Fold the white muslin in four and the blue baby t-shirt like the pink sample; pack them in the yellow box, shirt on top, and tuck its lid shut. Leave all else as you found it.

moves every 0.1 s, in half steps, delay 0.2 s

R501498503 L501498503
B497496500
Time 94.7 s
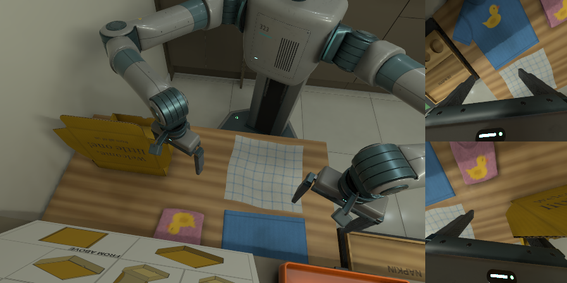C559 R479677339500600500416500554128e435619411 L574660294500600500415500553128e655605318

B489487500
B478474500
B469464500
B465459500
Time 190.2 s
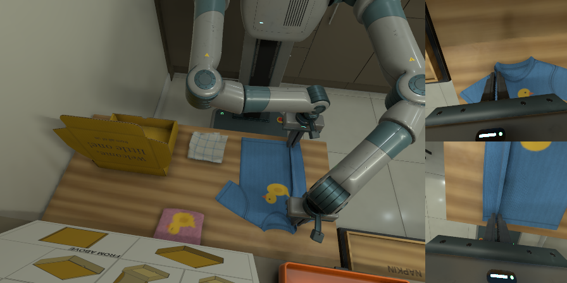C559 R580709375500600501400500510006e497630375 L573709300500600500400500510005e631616358

R493460505500500500495 L491460504498502499495
R493454505 L491452504
R491450504500502500500 L489448503
R491446504 L489446503
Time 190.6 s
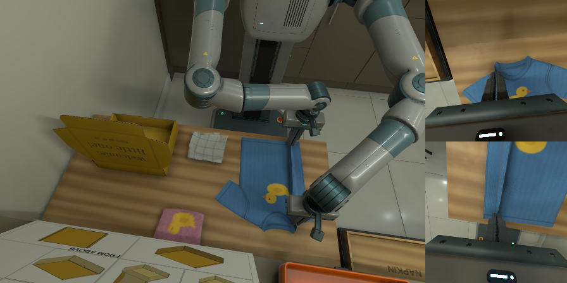C559 R580704375500600501400500510003e496627375 L572704300500600500401500510004e631613358

R491444504 L487444502
R491442504 L487440502500502500500
R490442506 L486440504
R491442504500502500500 L486440504
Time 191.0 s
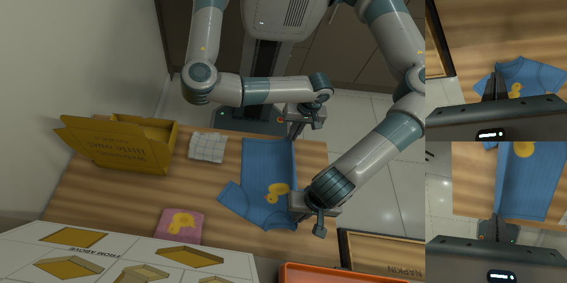C559 R578695375500600501401500511003e494621374 L570696300500600500401501511004e631608357

R491440504 L489440503
R491442504 L491442504
R491442504 L491440504
R491440504 L491440504
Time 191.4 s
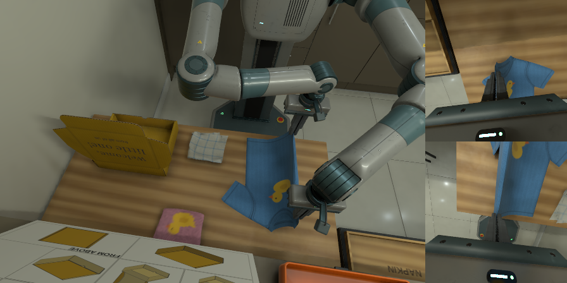C559 R577686376500600500401500511003e492615373 L569686300500600500401500511004e631603357

R489438503 L489438503
R489436503 L489436503
R488436505 L489436503
R491436504 L491434504
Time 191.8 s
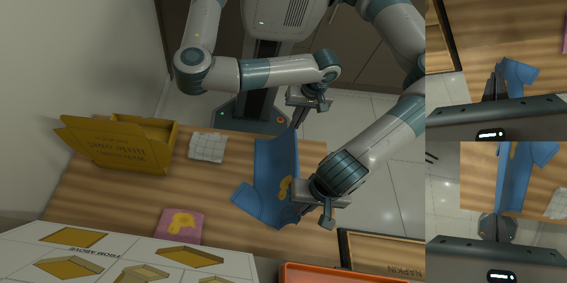C559 R575677376500600501401500512003e491611373 L567678300500600500401500511004e630599357

R491436504 L491434504
R493436505 L491434504
R494436503 L494434503
R494438503 L496438503
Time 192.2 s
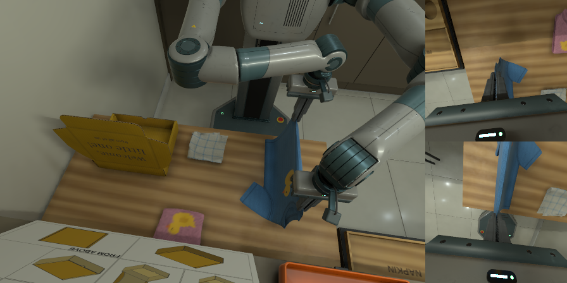C559 R574665376500600501401500511003e490603373 L565666301500600500401500511004e629592357

R496438503 L498438503
R496440503 L498440503
R498438503 L499438502
R501438503 L501436503
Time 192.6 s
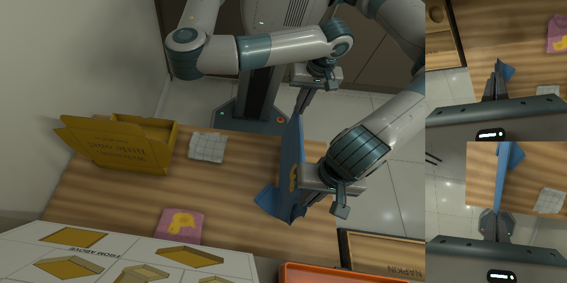C559 R573656376500600501401500511003e489596373 L565656301500600500401500511004e629587358

R503436504 L502436501
R503438502 L503436502
R503438502 L503438502
R503442502 L503442504
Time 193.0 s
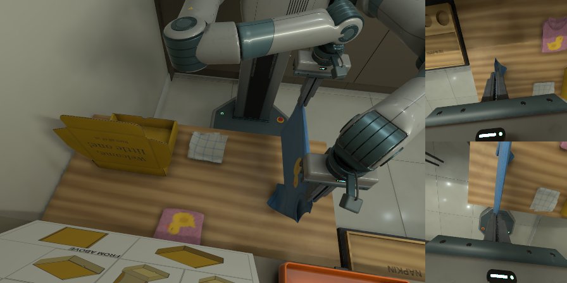C559 R573646376500600501401500512003e490590373 L565646301500600500401500511004e628582359

R503448502e503452506 L503446504e489472508
R503456504e501446510 L503454502e488478505
R503464504e499448511 L503464502e488482505
R501476503 L501476503
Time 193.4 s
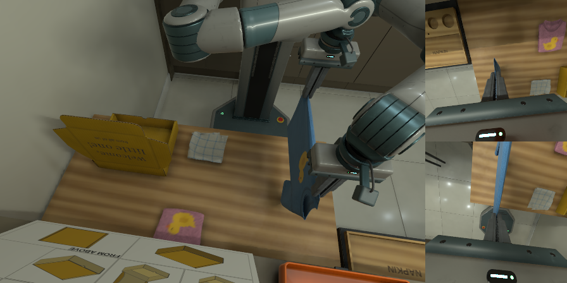C559 R574637376500600501401500511003e491582374 L566637301500600500401500511004e627577360

hold
hold
R499498502
hold
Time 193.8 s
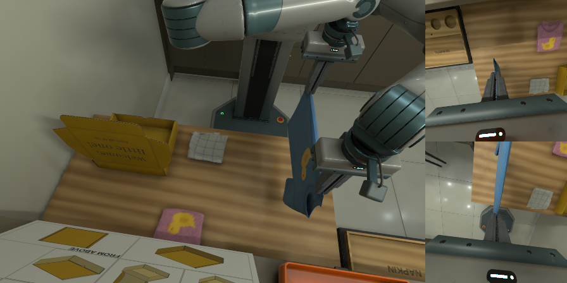C559 R574634376500600501401500511003e491578375 L566634301500600500401500511004e627575360

hold
hold
hold
hold
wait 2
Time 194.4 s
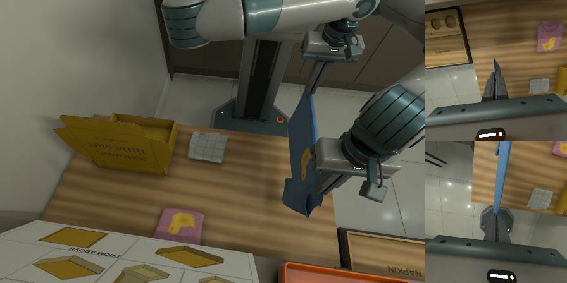C559 R574634376500600501401500511003e491578375 L566634301500600500401500511004e627575360

hold
R495504504 L496504503
R493510505 L493510505
R488518505 L488518505499500502500
R486522504498500499500 L484520505
R484526505 L484524505
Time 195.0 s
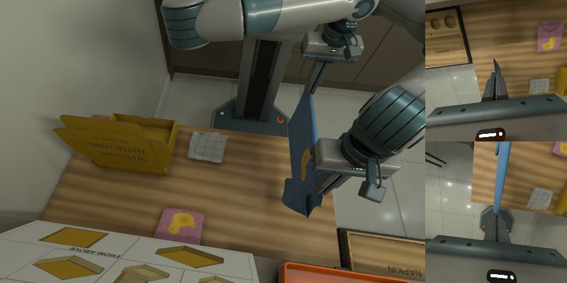C559 R574635376500600501401500511003e490579375 L565636301500600500401500511004e626576360

R481528505 L481524505
R481528505 L481526505
R480528507 L479526504
R478526506 L478526506
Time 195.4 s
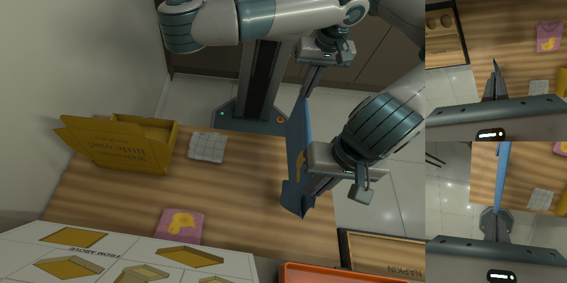C559 R571640376500600500401500511003e487582375 L563640301500600500401500511004e625578359

R476526505499500502500 L476526505
R475526504 L474526506
R474526506 L474524506
R471526507 L471524507
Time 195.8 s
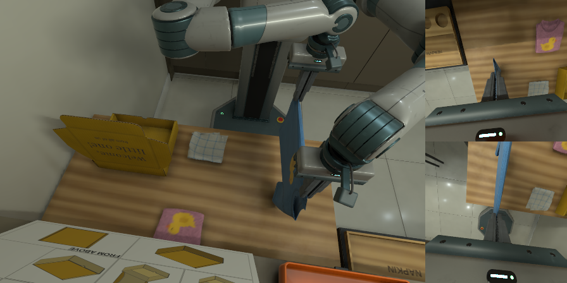C559 R568644377500600500401500511003e484584375 L560644301500600500401500511004e623580359

R471526507 L471526507
R468526507 L468526507
R468526507 L468526507
R467526506 L467526506
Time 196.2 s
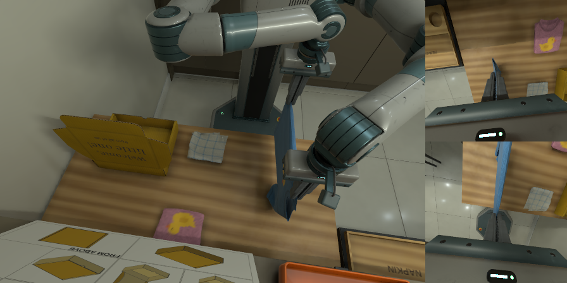C559 R563649377500600499401500511003e479588376 L554649302500600500401500511004e619583359

R467526506 L466526508
R466526508 L466526508
R466526508 L467526506
R466526508 L467526506
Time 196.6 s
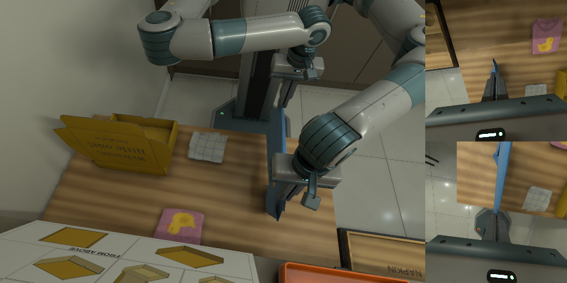C559 R557653378500600499401500511003e473592377 L549653303500600500401500511004e614586358

R467526506 L467526506
R467526506 L468526507
R468526507 L468526507
R468526507 L468526507
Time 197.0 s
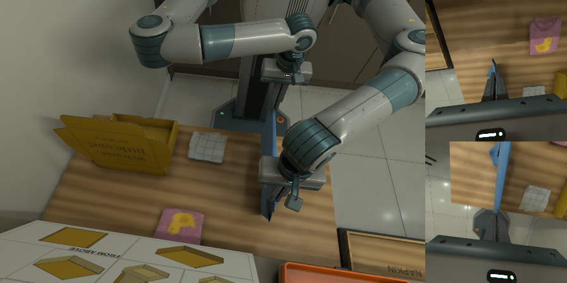C559 R552658379500600499401500511003e467595379 L543658304500600500401500511004e608589359

R468528507e467516514 L467526506
R467528506 L467528506
R467530506 L467530506
R464530507 L466530508
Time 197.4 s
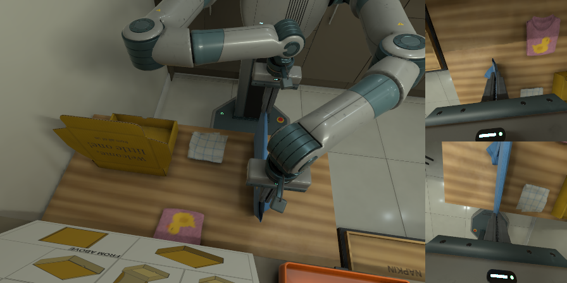C559 R546663380500600499401500511003e462598381 L538663304500600500401500511004e603592359

R464532507 L466530508
R464532507 L466530508
R467530506 L467530506
R468528507 L468530507
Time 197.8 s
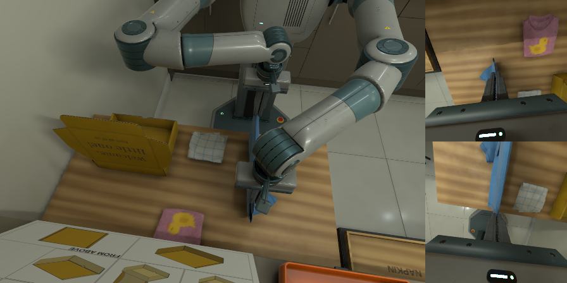C559 R540668380500600499401500511003e456601384 L532668305500600500401500511004e597596361

R469526506 L471528507
R474524506 L473524508
R475522507 L476522505
R481520505 L481518505
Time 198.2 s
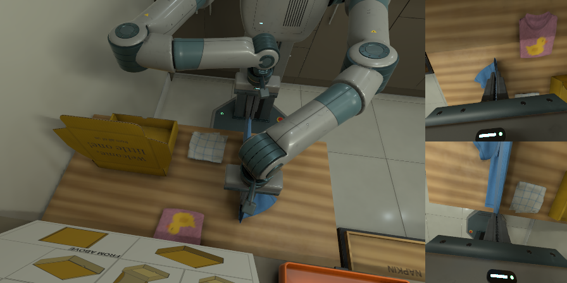C559 R535673381500600499401500511003e450605387 L526673306500600500401500511004e590599362

R484514505 L485514506
R491508504
hold
R501500503
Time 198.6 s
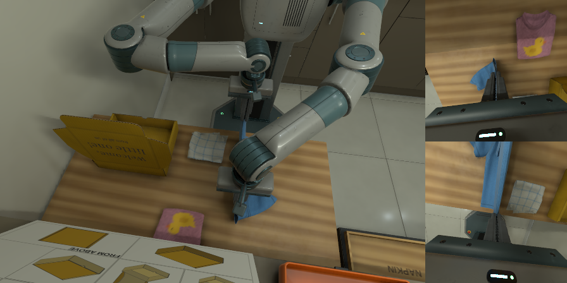C559 R531676382500600499401500511003e448607388 L523676306500600500401500511004e587601364

hold
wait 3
R503498502 L505496503
hold
R506498501
